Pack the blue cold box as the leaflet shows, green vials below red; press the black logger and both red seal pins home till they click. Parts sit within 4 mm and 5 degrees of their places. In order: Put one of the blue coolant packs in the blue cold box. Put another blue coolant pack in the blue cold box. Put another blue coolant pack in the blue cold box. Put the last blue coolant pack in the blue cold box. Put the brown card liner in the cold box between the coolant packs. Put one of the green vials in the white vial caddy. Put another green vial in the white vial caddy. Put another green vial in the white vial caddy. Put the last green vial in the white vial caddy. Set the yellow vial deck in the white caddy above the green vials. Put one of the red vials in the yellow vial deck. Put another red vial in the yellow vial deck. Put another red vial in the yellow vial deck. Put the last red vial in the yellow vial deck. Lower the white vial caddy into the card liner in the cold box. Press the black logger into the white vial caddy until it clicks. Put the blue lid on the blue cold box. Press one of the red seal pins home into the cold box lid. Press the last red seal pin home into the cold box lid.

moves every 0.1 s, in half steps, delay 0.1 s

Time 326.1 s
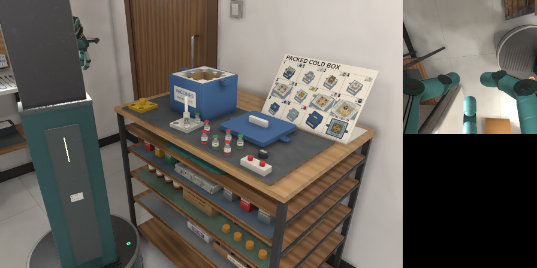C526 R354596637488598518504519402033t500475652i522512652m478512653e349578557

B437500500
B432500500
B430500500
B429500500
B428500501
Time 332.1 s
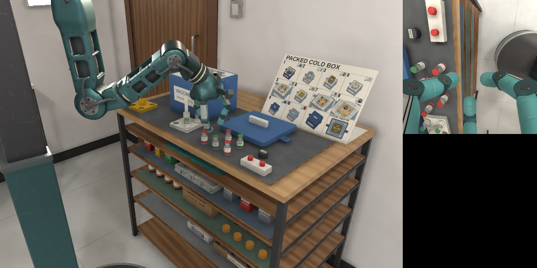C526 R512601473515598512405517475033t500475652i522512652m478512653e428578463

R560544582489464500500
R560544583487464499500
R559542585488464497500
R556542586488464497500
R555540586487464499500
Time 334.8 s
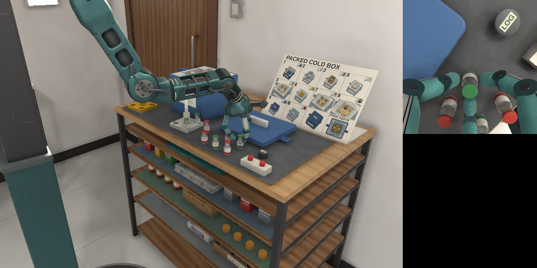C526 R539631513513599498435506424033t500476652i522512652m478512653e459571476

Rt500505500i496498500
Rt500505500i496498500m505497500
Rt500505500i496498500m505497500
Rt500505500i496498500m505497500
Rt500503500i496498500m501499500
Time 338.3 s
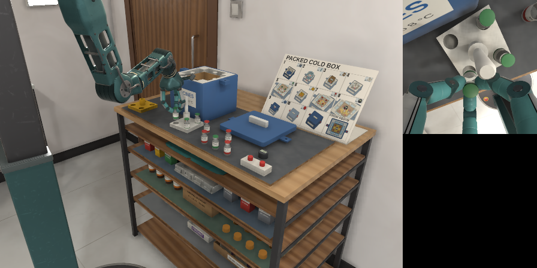C526 R475623562509600503482504402015t500485652i514508652m487508652e437575484

R499506502
R497514501501500498500
R497520501
R497522501
R499522502
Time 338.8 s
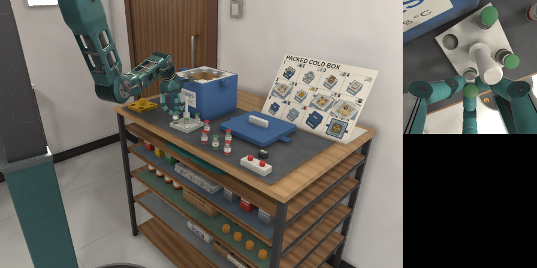C526 R475626562510599503482505402015t500485652i514508652m487508652e436575484

R500520500
R501518498
R500512500501502498500
R500506500
R500502500500500500500
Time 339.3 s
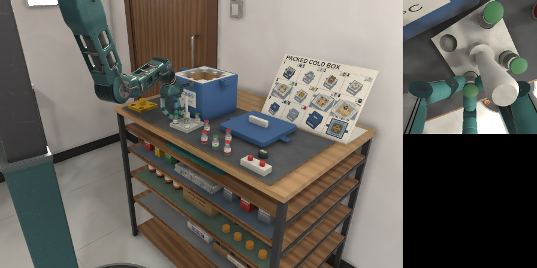C526 R475630562511599503481505402015t500485652i514508652m487508652e436575484

hold
R500500500
hold
Rt500504498i495497497m506496497
R500498500t500501500i499500500m501500500
Rt500499500i501500500m499500500
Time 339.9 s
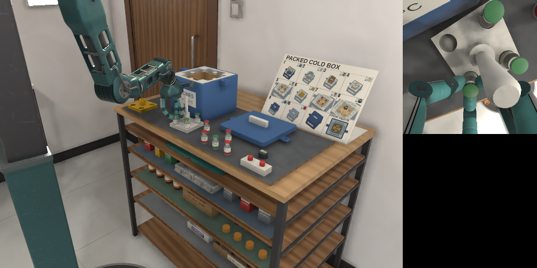C526 R475631562510599503481505402015t500485652i515508652m487508652e436575484

Rt500498500i501501500m499501500
Rt500498499i502501499m498501499
Rt500497500i502501500
R500494500t500493500i506503500m494504500
R500482500i504502500
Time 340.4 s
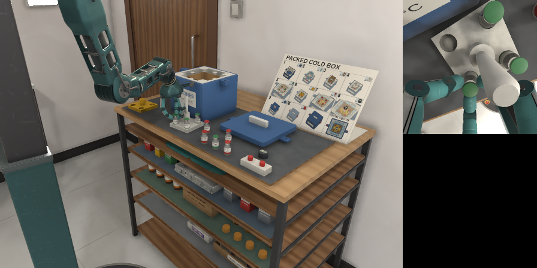C526 R475630562510599503481505402021t500481652i517510652m484509652e436575484

R500464494497500501500i503502500
R500444485495498502500
R502438462492494505500
R507444434484488509500
R519460413478486513500
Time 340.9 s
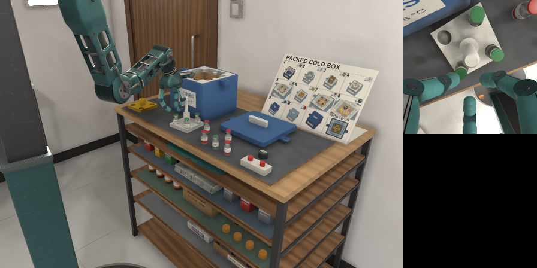C526 R475618556508600499484500401032t500475652i521512652m479512653e436575483

R538476408475486516500
R557492415472486517500
R574504426472486517500
R584512434475488516500
R587516437475488516500
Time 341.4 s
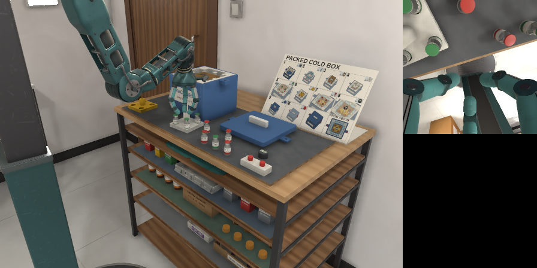C526 R488615534496597477499477403032t500475652i521512652m479512653e444574484

R586516439477488515500
R586516439478490513500
R581516441480490512500
R567516449483492511500
R550512459488494508500
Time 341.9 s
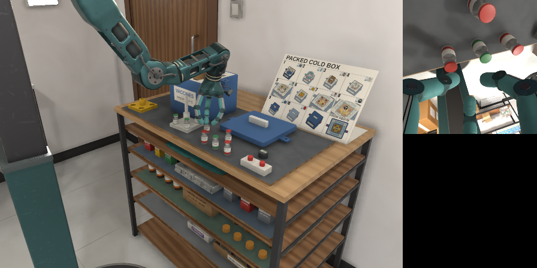C526 R510619518487590458512459410032t500475652i521512652m479512653e463565489

R532508474492494505500
R517504485
hold
hold
R500500500500500500500
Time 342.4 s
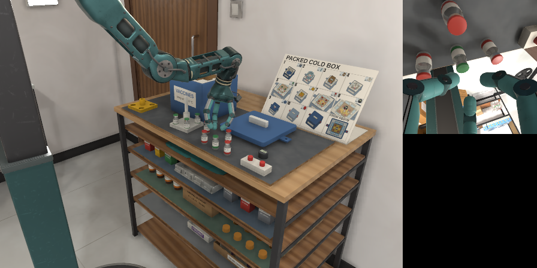C526 R516620512485587453516455412032t500475652i521512652m479512653e471560490

hold
hold
R499510502
R499524502
R499534502
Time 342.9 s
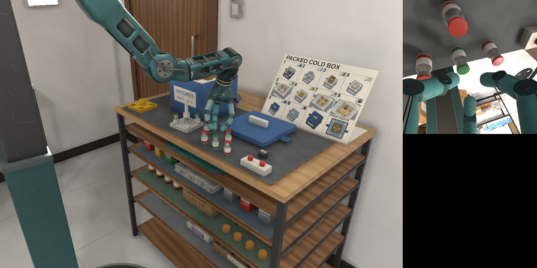C526 R516622512485587453516455412032t500475652i521512652m479512653e471560490

R502540501
R502536501500500500500
R500528500
R500518500
R500510500
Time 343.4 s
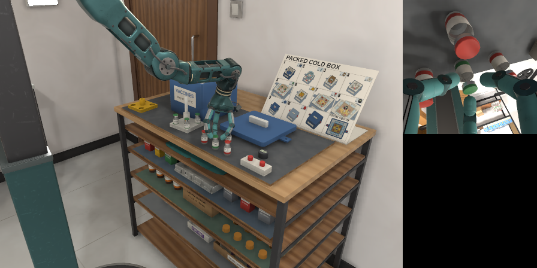C526 R516631512485586452516454413032t500475652i521512652m479512653e473559491

hold
hold
hold
Rt500504501i497498501m505497500
hold
Rt500505500i496498500
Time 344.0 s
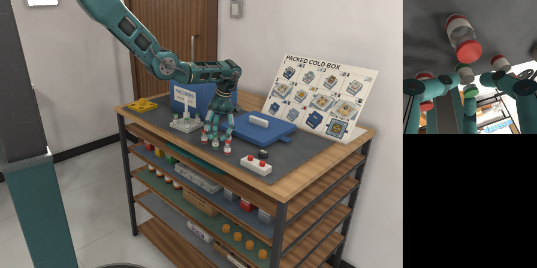C526 R516631513485587452516455412029t500477653i520512653m480511653e473559491

Rt500506500i495497500m505497500
Rt500506500i495497500m505497500
Rt500503500i495497500m505497500
Rt500505497i494497496m507496496
Rt500509495i488493493m513493492
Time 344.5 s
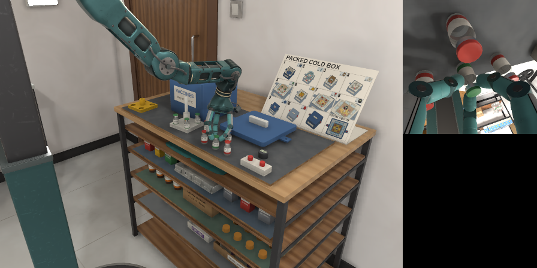C526 R516631513485587452516455412020t500482654i516509654m484509654e473559491

Rt500513492i483490489m517490488
Rt500511494m516491490
R500492500t500510495i484491491m515492492
R499476502
R493454506507496498500
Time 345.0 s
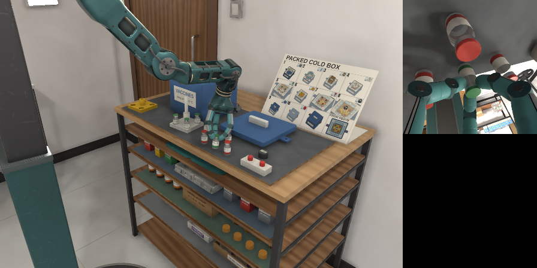C526 R516630513485587452516455412015t500486651i515509652m486508652e473559491

R483432511519488497500t500508497i487492493m512493494
R464428514521478495500t500506497i488493493m511494494
R446436518514470497500t500508496i487492492m513493493
R433458528505464498500t500509495i485491491m514492492
R429480539500462500500t500510495i484491491m515492491
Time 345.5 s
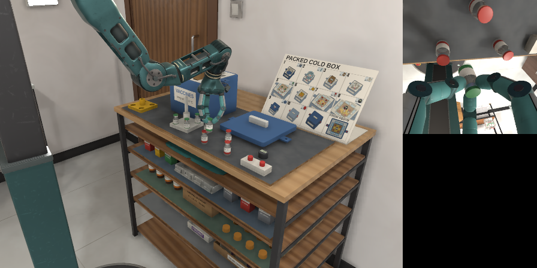C526 R510616516494592462528465410015t500485651i515509652m486508652e463566487

R426498546499460502500
R426508553499460502500t500508496i487492493m512493493
R426510557499460502500t500506497i488493494m511495495
R425508561499462502500i489494494m510495495
R427508562499462502500t500507496i487493493m512494494
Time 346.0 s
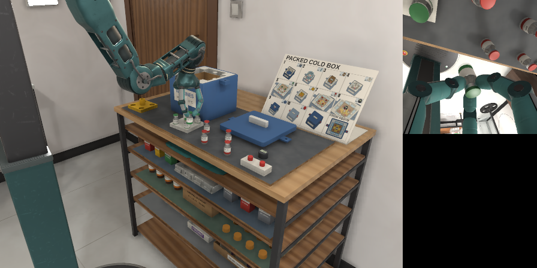C526 R489614530510593463561465428015t500485651i515509652m486508652e452570490

R428508562502462501500t500506497i489494494m510495495
R437504563502462501500t500507497i488493494m511495495
R442502561502460501500t500506497i489494494m510495495
R449500559500460500500t500507497i488493494m511495495
R456500558500462500500t500506497i489494494m510495495
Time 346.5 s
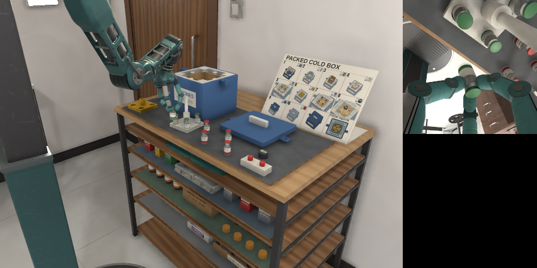C526 R472616546522593469582465455016t500485651i515509652m486508652e445569498

R466500555501462503500t500507497i488493494m511495495
R473502552501462503500t500506497i489494494m510495495
R483502549502460501500t500508497i487493493m512494494
R492500548502460501500t500506497i489494494m510495495
R500500543500462500500t500507497i488493494m511495495
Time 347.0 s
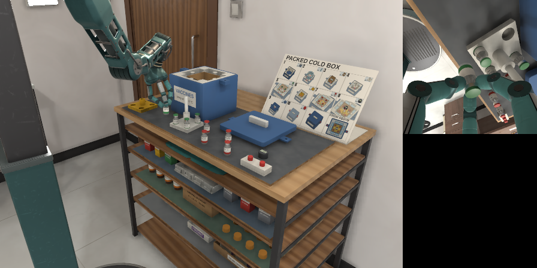C526 R465616559530593478592466483016t500485651i515509652m486508652e442564508

R508502540500462500500t500506497i489494494m510495495
R517502534501460498500m511495495
R524502531503460499500m511495495
R530502527500462500500m511495495
R537502521500462500500m511496495
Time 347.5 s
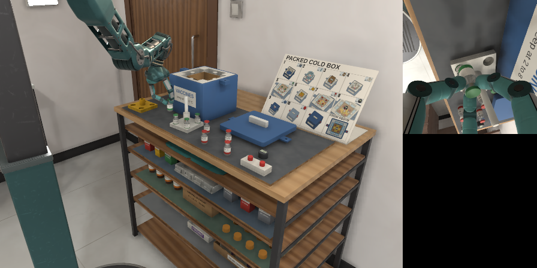C526 R469617571537592492592465520016t500485651i515509652m486508652e443558516

R541502516500460500500m511496495
R547502512500460500500i488494494m511496495
R549502506500464500500i488494494m511496495
R545504500500468500500i488494494m511496495
R535502499500476500500i488494494m511496495
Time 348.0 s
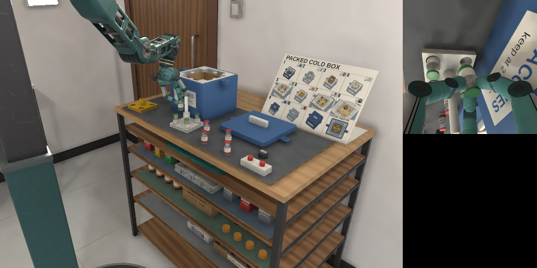C526 R480618574538593504579465550016t500485651i515509652m486508652e448553520

R524500499498484499500i488494494m511496495
R514500497498490499500i488494494m511496495
R507500498i488494494m511496495
Ri488494494m511496495
Ri488494494m511496495
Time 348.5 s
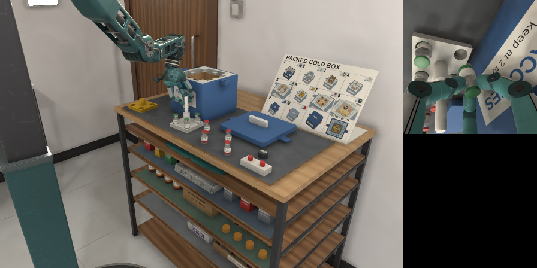C526 R485618574537593508573466559016t500485651i515509652m486508652e450552520

Ri488494494m511496495
Ri488494494m511496495
Ri488494494m511496495
R500508500502498501500i488494494m511496495
R499522497504498501500i488494494m511496495
R500536496504498501500i488494494m511496495
R500540496i488494494m511496495
R499534497i488494494m511496495
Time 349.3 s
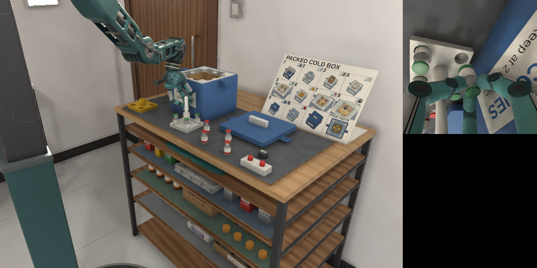C526 R485622574536593510573465559016t500485651i515509652m486508652e450553519

R500526500i488494494m511496495
R500520500i488494494m511496495
R500518500i488494494m511496495
R500514500i488494494m511496495
R500510500i488494494m511496495
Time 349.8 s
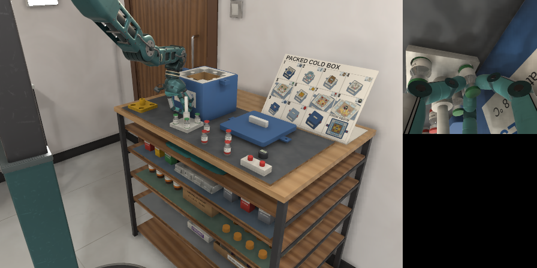C526 R485630574536593510573465559016t500485651i515509652m486508652e451552520

R500506500i488494494m511496495
Ri488494494m511497495
Ri488495494m511497495
Ri488495494m511497495
Ri488495494m511497495
Rt500503499i494497498m506498498
R500500500t500499500i499500500m501500500
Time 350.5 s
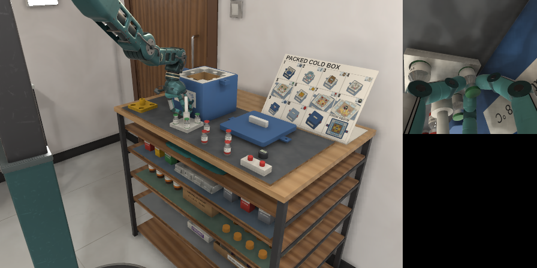C526 R485631574536593510573465559016t500485651i515509652m486508652e451551521

Ri501500500m499500500
R500500500t500498500i501501500m499501500
Rt500498500i502501500m498501500
Rt500497500i502501500m498501500
R500492500t500495501i504502500m495503500
R500478500t500495501
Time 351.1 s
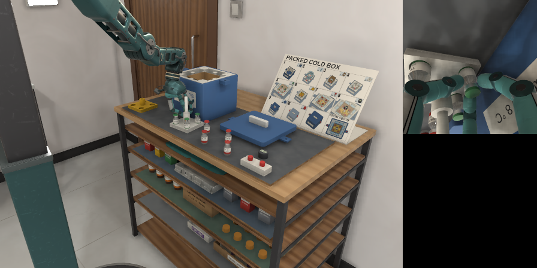C526 R485631574536593510573465559023t500481652i518510652m483510652e451551521

R495462502t500496501
R484450507502502501500t500497500
R464448514504508501500
R442452522504518500500
R428462525506526500500
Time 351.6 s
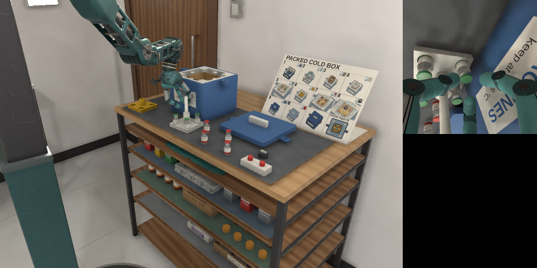C526 R480620576536593511575464555031t500476652i521512652m479512653e449554518

R426478525507532503500
R433490523507536505500
R441498520507536505500
R445502519509536505500
R449504516508538507500
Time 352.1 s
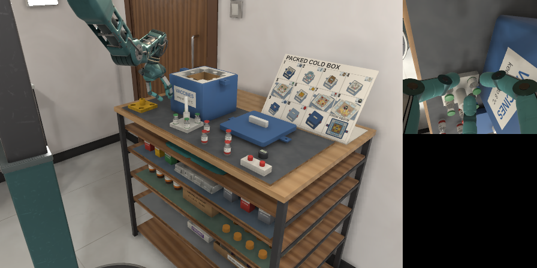C526 R462615582536593505589464528032t500476652i521512652m479512653e441556520

R449502516508538507500
R450504517507536505500
R450506517507536505500
R450504517508538507500
R451504515508536507500
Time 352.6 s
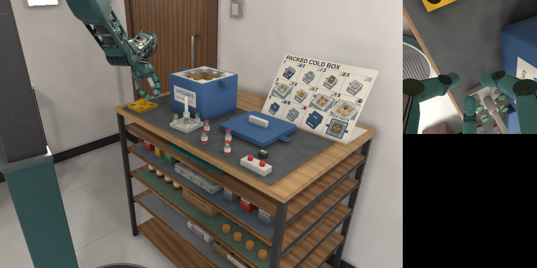C526 R448617586532595499594468494032t500476652i521512652m479512653e436556520

R453506516508536507500
R453506516508536507500
R451506515508536507500
R451504515508536507500
R453504516505536508500
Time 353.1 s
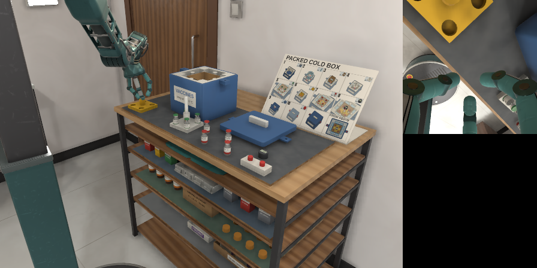C526 R435618590525597495588475460032t500476652i521512652m479512653e431557520

R455504517507536509500
R454504514508536507500
R454506514508538507500
R453506516507536509500
R454506514507536509500
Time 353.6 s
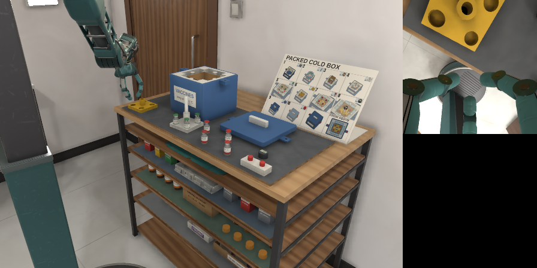C526 R424619594517598494573483434032t500476652i521512652m479512653e426557520

R454504514507536509500
R456506515509536510500
R456506515509536510500
R458506514507534509500
R463506511505530508500
